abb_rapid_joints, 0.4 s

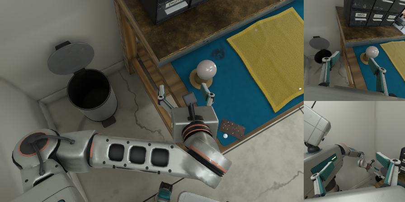R joints 61 40 -26 113 -63 82 -62, 379 -92 1380, -33 94 -8, 94 34 7, 144. L joints 44 47 -66 138 57 -133 -44, 518 279 978, 74 25 -63, 33 -94 2, 106. Torso joints 351. Camera 281 321 1602, 27 5 -96, 28 -96 3
T_ROB_R: MoveAbsJ [61.4,40.3,-26.3,113.0,-63.2,82.0,-62.2], vmax, fine, tool0;
T_ROB_R: g_MoveTo 143.9;
T_ROB_L: MoveAbsJ [43.6,47.2,-66.3,138.1,56.5,-133.4,-44.0], vmax, fine, tool0;
T_ROB_L: g_MoveTo 105.5;
Set_torso [350.6];

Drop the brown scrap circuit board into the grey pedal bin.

T_ROB_R: MoveAbsJ [61.2,40.3,-26.3,113.1,-63.2,82.0,-62.2], vmax, fine, tool0;
T_ROB_L: MoveAbsJ [41.9,33.6,-75.7,136.5,51.2,-139.1,-42.8], vmax, fine, tool0;
Set_torso [351.4];
